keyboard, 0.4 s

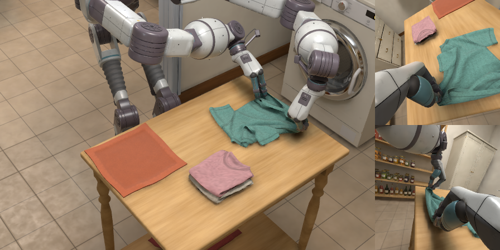R 319 1235 1590, 38 89 -24, 14 -31 -94, 0, tips 20 52 153, 30 63 155, 4 59 153. L 439 1217 1406, 26 91 33, 58 -42 69, 0, tips 21 -51 153, 30 -61 154, 4 -58 153. Base. Camera 2073, 2 66 75, 100 -3 0

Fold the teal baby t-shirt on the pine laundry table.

L> e1
